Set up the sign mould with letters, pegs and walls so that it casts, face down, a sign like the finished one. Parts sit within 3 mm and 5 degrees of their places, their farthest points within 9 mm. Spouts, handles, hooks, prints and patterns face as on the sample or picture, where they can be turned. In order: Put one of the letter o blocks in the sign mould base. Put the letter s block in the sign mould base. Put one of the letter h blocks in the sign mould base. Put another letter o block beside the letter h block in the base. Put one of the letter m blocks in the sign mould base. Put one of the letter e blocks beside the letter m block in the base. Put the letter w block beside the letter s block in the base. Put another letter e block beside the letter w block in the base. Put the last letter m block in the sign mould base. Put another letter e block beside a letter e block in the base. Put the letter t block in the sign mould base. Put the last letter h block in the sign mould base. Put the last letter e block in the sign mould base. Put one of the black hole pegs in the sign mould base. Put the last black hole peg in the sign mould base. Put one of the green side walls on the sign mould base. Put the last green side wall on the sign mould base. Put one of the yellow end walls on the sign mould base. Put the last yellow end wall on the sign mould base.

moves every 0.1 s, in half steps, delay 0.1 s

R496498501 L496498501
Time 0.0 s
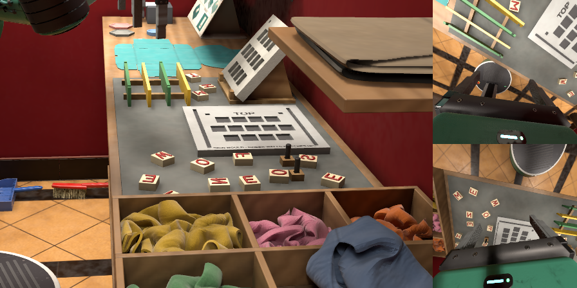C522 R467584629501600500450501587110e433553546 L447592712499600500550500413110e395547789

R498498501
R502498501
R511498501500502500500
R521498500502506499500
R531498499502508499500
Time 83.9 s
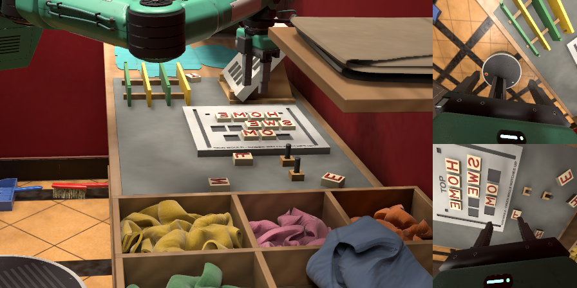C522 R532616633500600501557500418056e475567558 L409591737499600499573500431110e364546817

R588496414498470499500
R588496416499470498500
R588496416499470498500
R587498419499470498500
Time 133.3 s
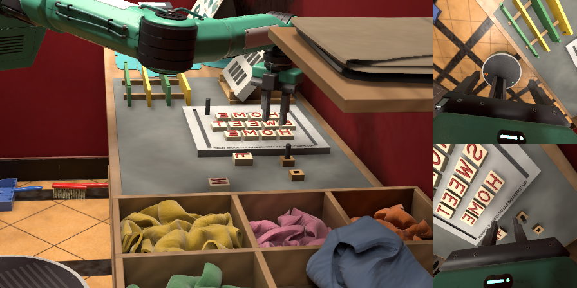C522 R541636633500600500587500451034e480574562 L410591737499600499573500432110e365546817

R534520446499476498500
R516522475499488498500
R502516493
R496506501
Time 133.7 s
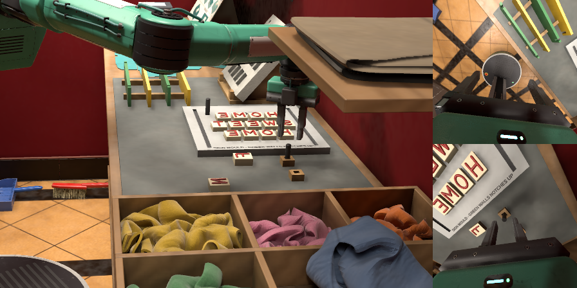C522 R548640623500600501594500465034e478573560 L410591737499600499573500432110e365546817

hold
hold
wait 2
R496514501e509498508
R494530500
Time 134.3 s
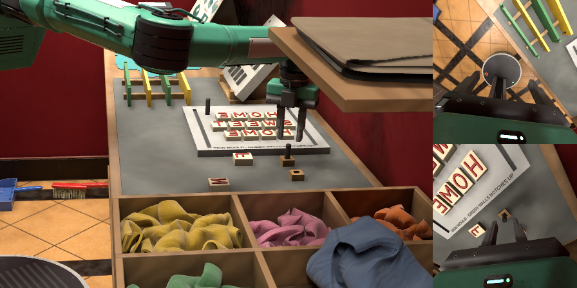C522 R547641623501600500594500465034e478573560 L410591737499600499573500432110e365546817

R496536501
R498534501500500500466
R498520499
hold
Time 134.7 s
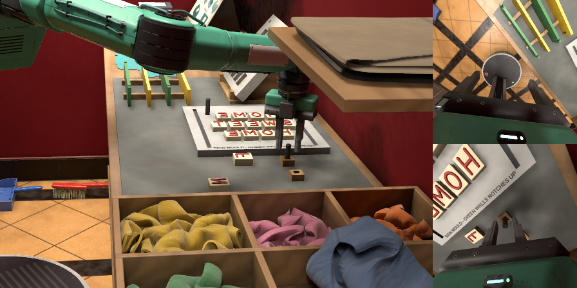C522 R547648623500600500594500465021e479574561 L410591737499600499573500432110e365546817

hold
R498496501
R498476501
R497454505
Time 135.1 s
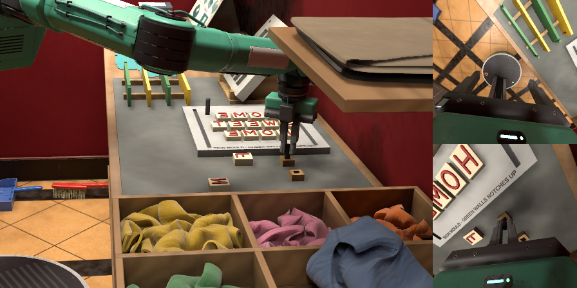C522 R547649623500600500594500465011e479574561 L410591737499600499573500432110e365546817

R497438518500494500500
R498436536500486500500
R500452566500474500500
R501472596498464501500
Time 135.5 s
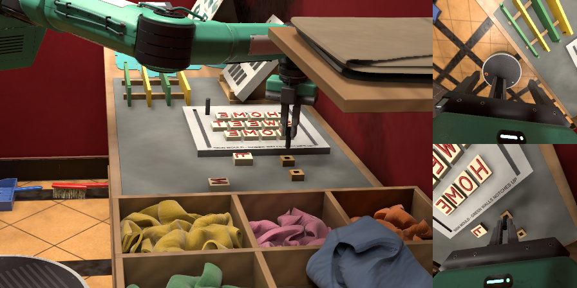C522 R547638627501600500595500470011e479573562 L410591737499600500573500432110e365546817

R502488614498458501500
R502496622500454500500
R503498624502452499500
R500498623502452499500
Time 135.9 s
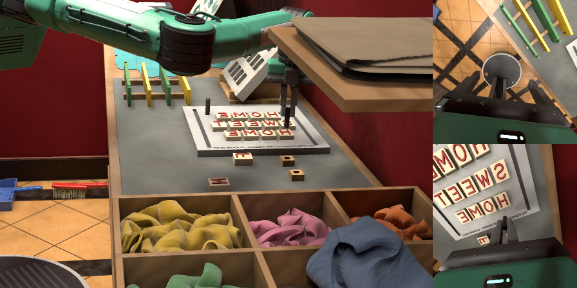C522 R548635650500600500600500500011e489578576 L411591738499600499573500432110e365546817

R501498625499452498500e541512599
R503498624499452498500
R502498622500454500500
R500500616500456500500
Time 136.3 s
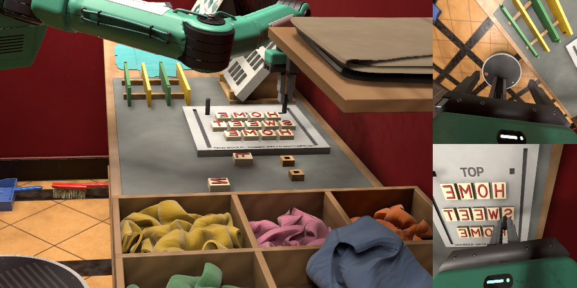C522 R549634676500600500594500535011e498581597 L410591737499600500573500432110e365546817

R501500604502460499500
R499504582502468499500
R499510548501480498500
R500514521
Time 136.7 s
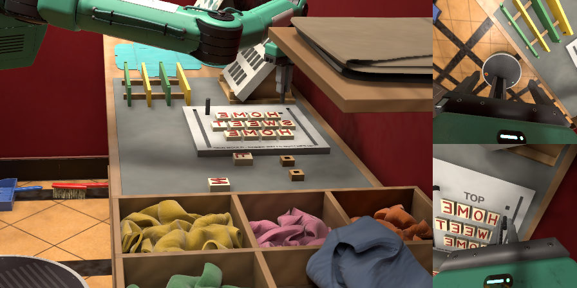C522 R549635699500600500579500561011e502583617 L410591738499600499573500432110e365546817

hold
R498502499500500500500
hold
hold
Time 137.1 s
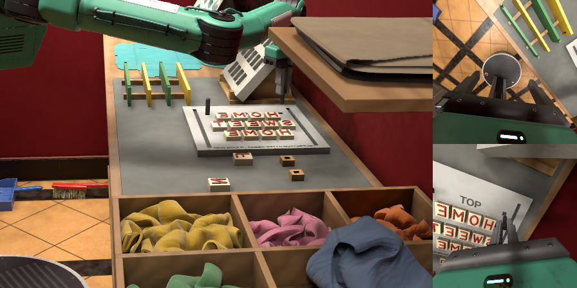C522 R550638701501600500577499564011e503583619 L410591737499600499573500432110e365546817

hold
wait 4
R498512499
R498526499
R496528499
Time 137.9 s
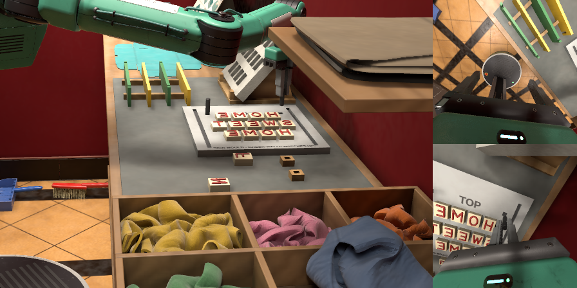C522 R550640701501600500577499564011e502584619 L410591738499600499573500432110e365546817

R496522499
R498516499
R498510501
R498510501
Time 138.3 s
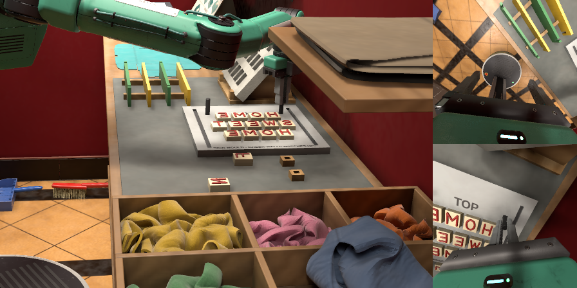C522 R550644701501600500577499564011e502586619 L410591738499600499573500432110e365546817

R498514499
R498520499
R498522499
R498520499
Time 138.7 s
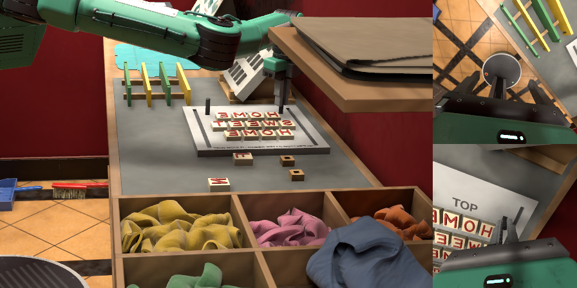C522 R550646701501600500577499564011e502587620 L410591737499600499573500432110e365546817

R498520499498500501500
R498512499
R498506499
R498504499
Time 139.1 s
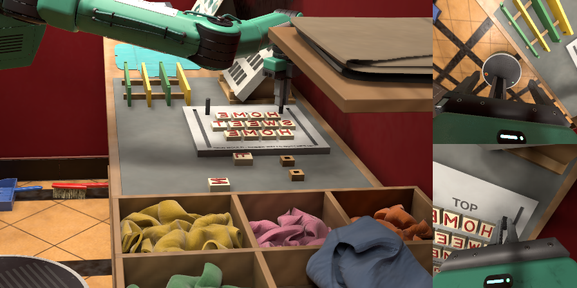C522 R550646701501600500577499563011e502587620 L410591738499600499573500432110e365546817

hold
hold
R498500499
R498496499
R498494499
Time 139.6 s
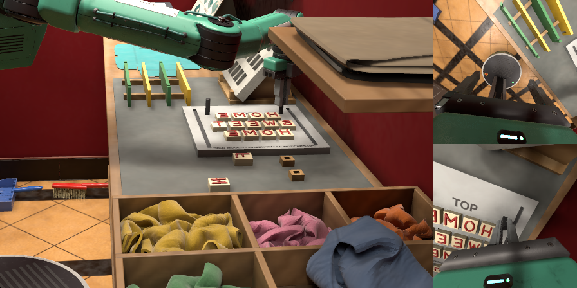C522 R550646701501600500577500564011e502587620 L410591738499600499573500432110e365546817

hold
hold
R498496499499500498523
R498492499
R498474499500500500500
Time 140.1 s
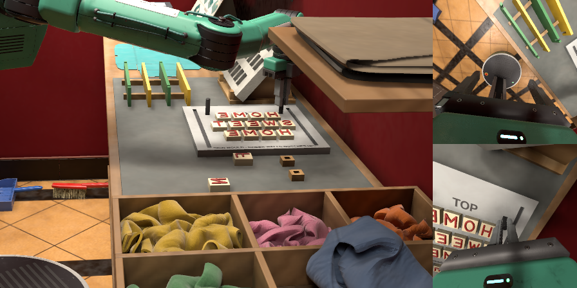C522 R550645701501600500577499564029e502586619 L410591738499600499573500432110e365546817

R493456504
R472452518500504500500
R445460533500510500496
R421474550500514500500
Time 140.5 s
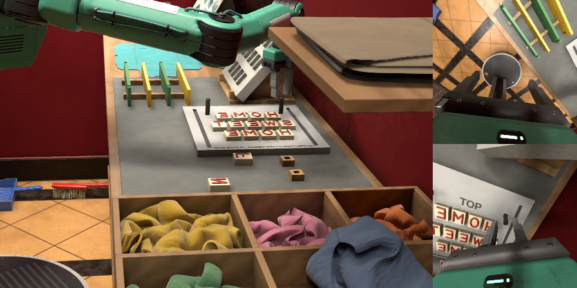C522 R547638702501600500578499563034e502584619 L410591737499600499573500432110e365546817

R403486561500516500500
R394496566500518500500
R393500568500520500500
R393500568501520502500
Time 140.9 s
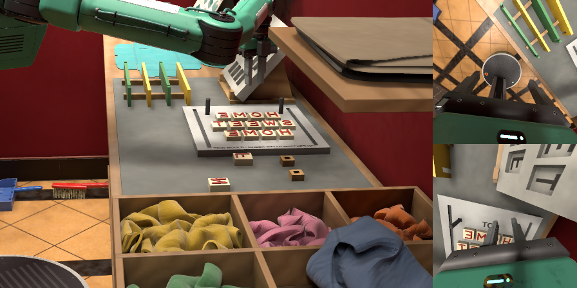C522 R528635715501600500585499553030e503585624 L410591738499600499573500432110e365546817

R392498566501520502500
R392498566500518500500
R392498566500518500500
R393498568501520502500
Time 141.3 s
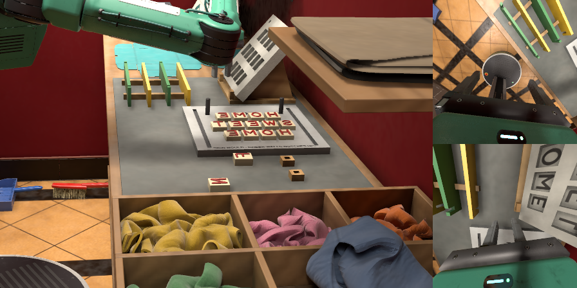C522 R506635729501600500592499540030e502588636 L410591738499600499573500432110e365546817

R395498568501520502500
R394500566500518500500
R395500563502518499500
R410502555502516499500
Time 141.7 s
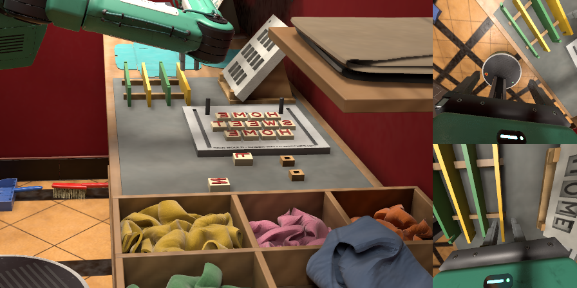C522 R483635744501600500596500527030e498591652 L410591738499600499573500432110e365546817

R427506544500514500500
R457514525
R482518509
hold
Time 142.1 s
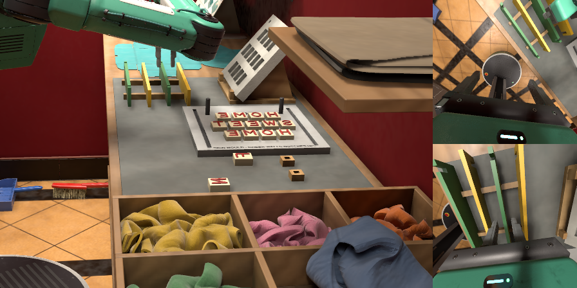C522 R467637754501600500599499517030e493594664 L410591738499600499573500432110e365546817

R499502498
hold
hold
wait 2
R501500496500502500500
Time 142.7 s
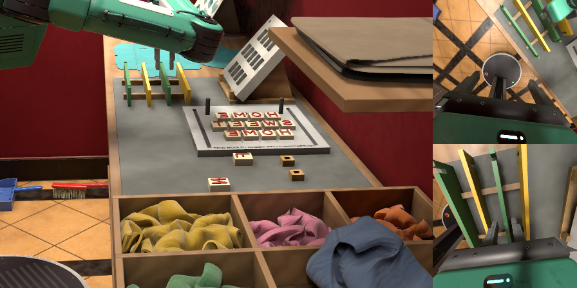C522 R467639754501600500598499517030e493594665 L410591738499600499573500432110e365546817

hold
hold
hold
R499518498
R499536498
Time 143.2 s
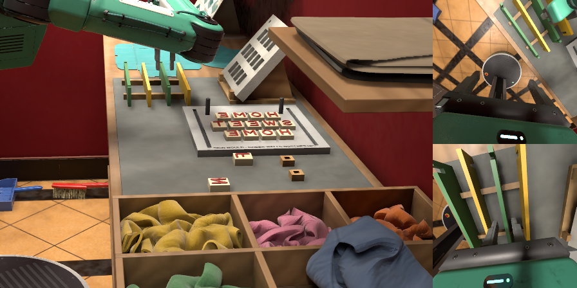C522 R467639754501600500599499516030e493595664 L410591738499600499573500432110e365546817

R499546498
R499540498502500499470
R499524498
R499506498
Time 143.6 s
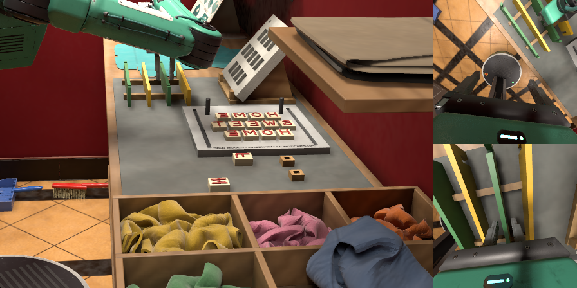C522 R467648754501600500599499516010e492599663 L410591738499600499573500432110e365546817

hold
R498498499
R498480499
R499460498
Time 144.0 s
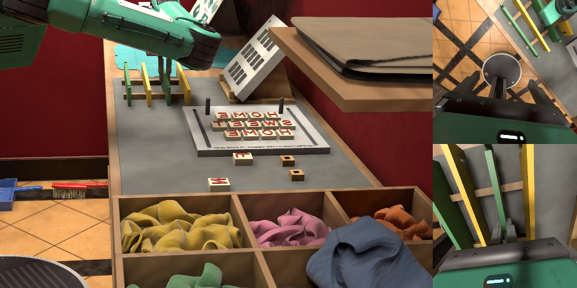C522 R467648754501600500599499516009e492599663 L410591738499600499573500432110e365546817

R500442500
R499434498
R501436489
R505442476
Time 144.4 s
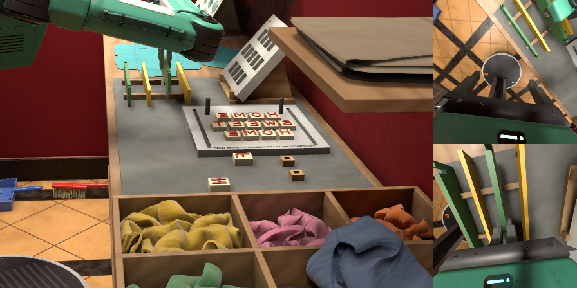C522 R467636754501600501599499516009e493594664 L410591738499600499573500432110e365546817

R516460446
R527476413
R533490391
R535496382
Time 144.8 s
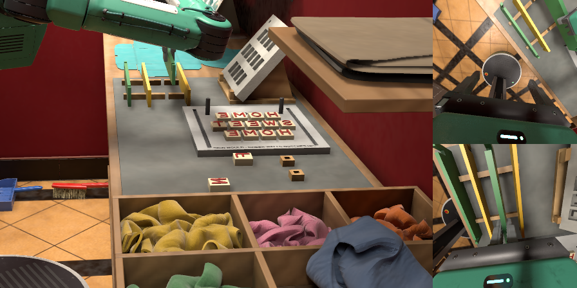C522 R472629740501600501599499516009e498590654 L410591738499600499573500432110e365546817

R536500379
R536500379
R537498381
R537498381
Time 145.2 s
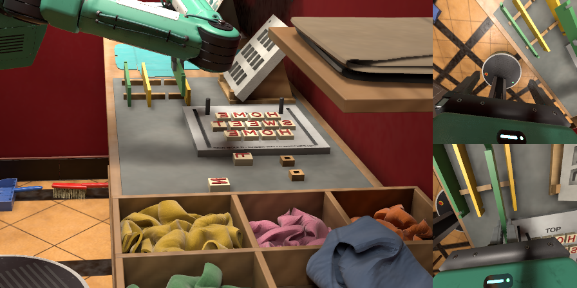C522 R480629715501600501599499516009e502590628 L410591738499600499573500432110e365546817

R537498381
R534498380
R535498382
R533500384
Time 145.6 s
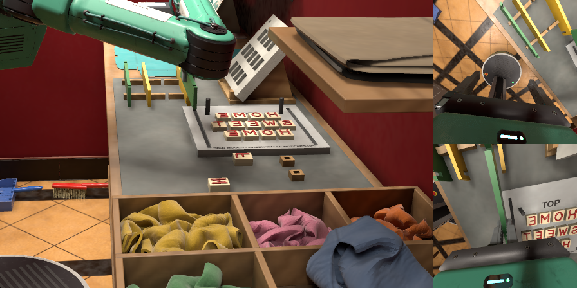C522 R488629689500600501599499516009e498586599 L410591738499600499573500432110e365546817

R532506395
R526516411
R514530448
R504542478
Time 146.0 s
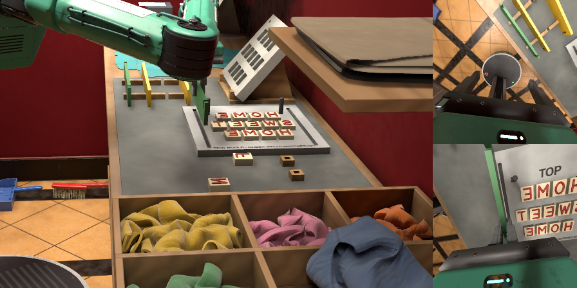C522 R495632668500600501599500516009e489580576 L410591737499600499573500432110e365546817

R499538496
R498524501
R498510501
R498502501
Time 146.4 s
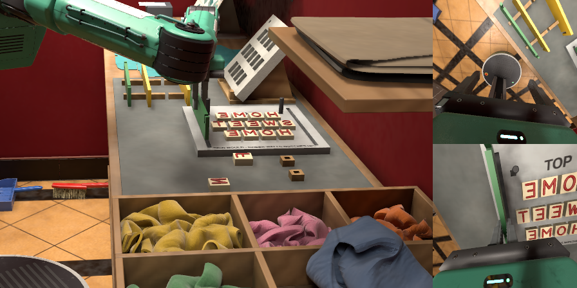C522 R495640667500600501599500516009e487581573 L411591738499600499573500432110e365546817

hold
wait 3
R496496501
R495496504
hold
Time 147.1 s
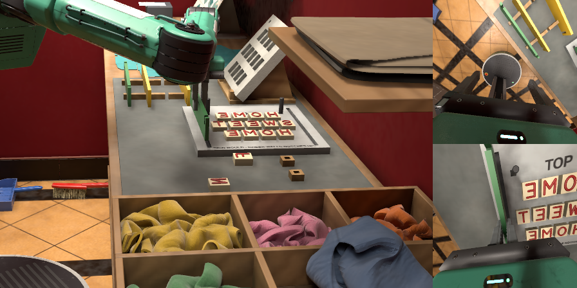C522 R495640667500600501599500516009e487582573 L410591737499600499573500432110e365546817

hold
hold
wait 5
R500502508501500504500
R503506516505498509500
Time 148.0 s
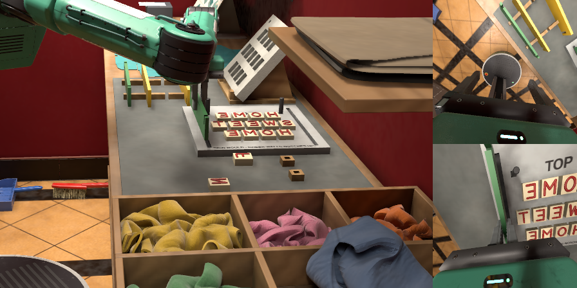C522 R495640667500600501599500516009e487582573 L410591737499600499573500432110e365546817

R504510520505498511500
R501510518505500509500
R499508511
R500506500502500501500
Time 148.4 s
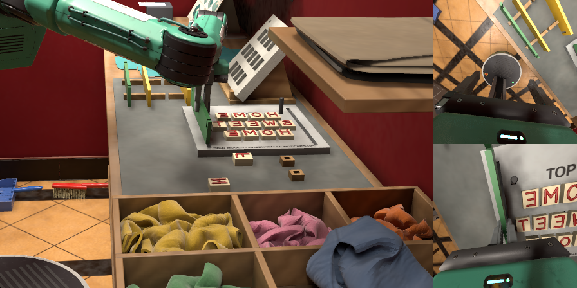C522 R496643671493600504598506517009e488583576 L411591738499600499573500432110e365546817

R502504493
R505502490
R507502488
R506502486
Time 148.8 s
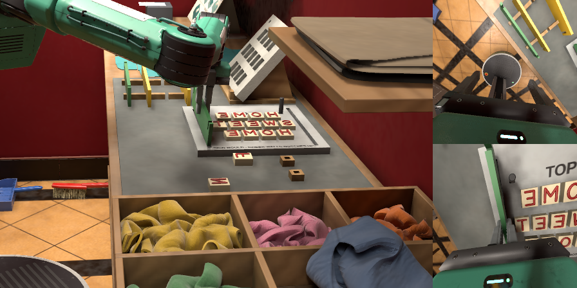C522 R497644669492600505598507517009e487583574 L410591738499600499573500432110e365546817

R503498489501500496500
R502498491500500494500
R500500492499500490500
R497504490499500490500
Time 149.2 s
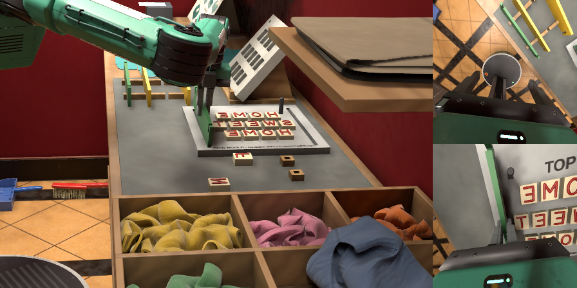C522 R497644668494600506599505516009e486582572 L410591738499600499573500432110e365546817

R496506493497500490500
R496508495
R497510497497500497500
R498516499495500497500
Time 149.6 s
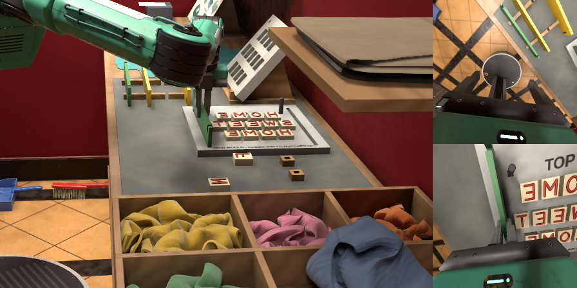C522 R497645667499600504599500516009e486582572 L410591738499600499573500432110e365546817

R498520501496500499500
R498520501496500499500
R498518501
hold
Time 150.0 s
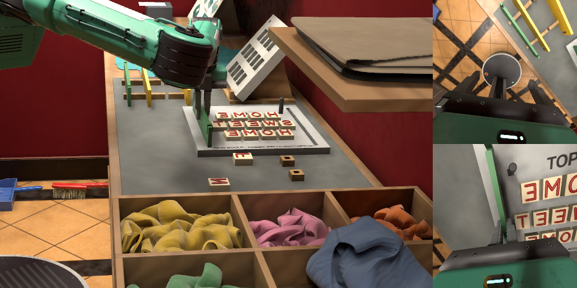C522 R497646667501600502599499516009e487583574 L410591737499600499573500432110e365546817

R498512501
R498508501
R498506501
hold
hold
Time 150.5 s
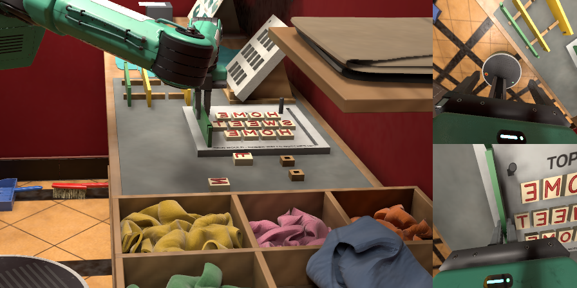C522 R497646667500600502599500516009e487584574 L410591737499600499573500432110e365546817

R498502501
R498498501
R498496501
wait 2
R498498501498498499521
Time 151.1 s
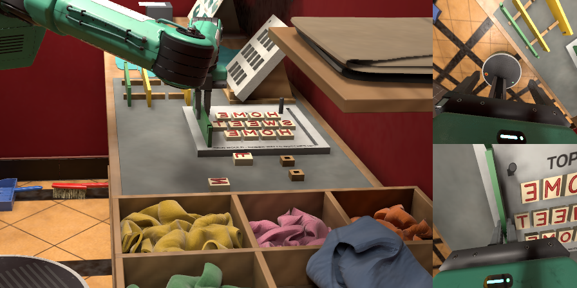C522 R497646667500600501599500516009e487584574 L411591737499600499573500432110e365546817

hold
hold
hold
R496486501
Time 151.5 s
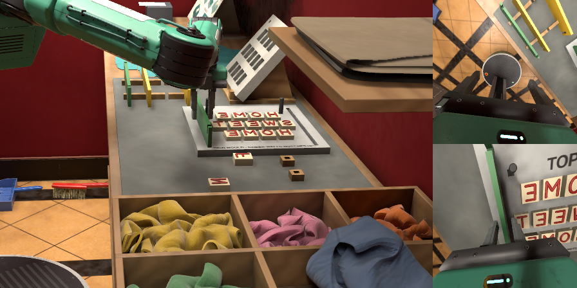C522 R497646667500600501599499517030e487584574 L410591738499600499573500432110e365546817

R496462501
R491448511
R477446529
R458460556e531508558
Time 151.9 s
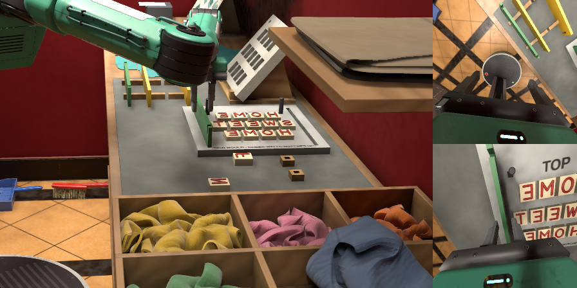C522 R496640668501600501599499517030e488582575 L410591737499600499573500432110e365546817

R441478584e541522586
R429492600e543534613
R425496607e539538626
R423498608e530536633
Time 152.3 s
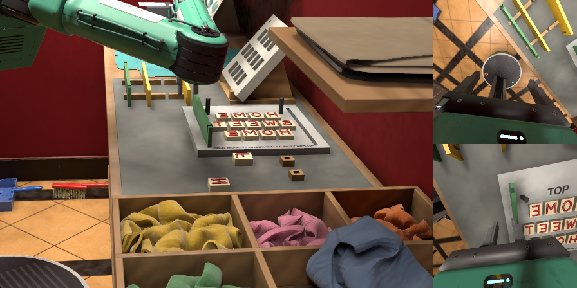C522 R483634687501600500599499517030e497588598 L410591738499600499573500432110e365546817

R421498608e521534638
R421500608e511532638
R425500607e502524637
R425498607502500501500e493512635
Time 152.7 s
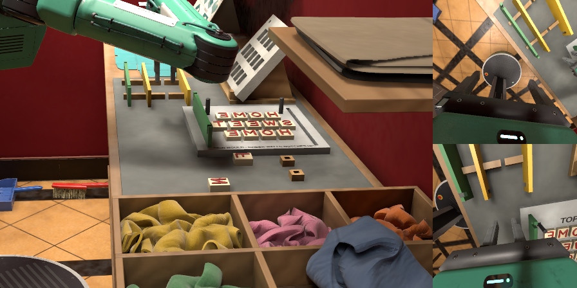C522 R469634707501600500599499517030e500594621 L410591738499600500573500432110e365546817

R423498608e491486634
R422498606e482480632
R424498605e468496628
R432504597
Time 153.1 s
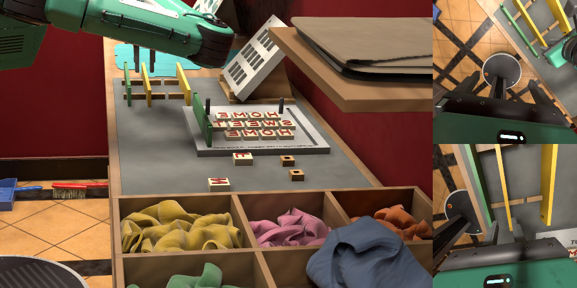C522 R453634731501600500599499517030e498592650 L410591738499600499573500432110e365546817

R442512581
R458518556
R479522527
R495518506
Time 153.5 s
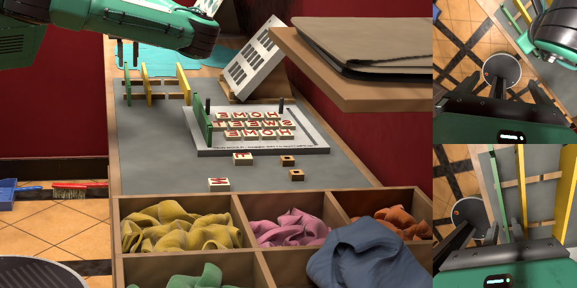C522 R440637749501600500599499517030e490594671 L410591738499600499573500432110e365546817

hold
hold
R499498498500500500500
hold
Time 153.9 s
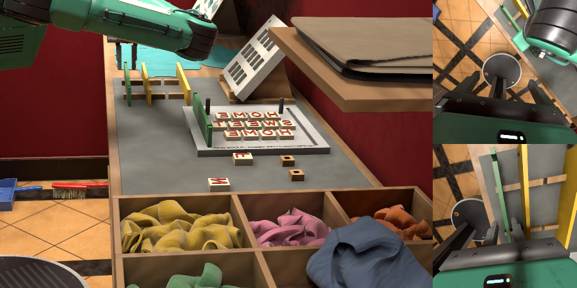C522 R440639750500600501599499517030e489595671 L410591738499600499573500432110e365546817

hold
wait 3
R501500496
hold
hold
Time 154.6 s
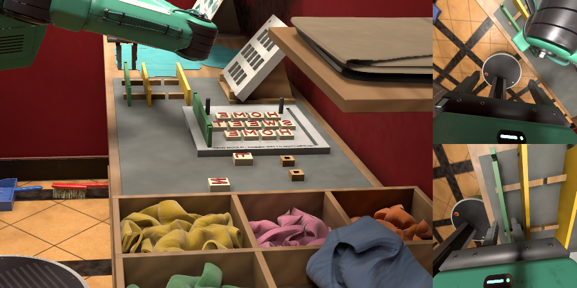C522 R440639750501600501599499517030e489595671 L410591738499600499573500432110e365546817

hold
R501520498500502500500
R501540498
R501546498500502500500
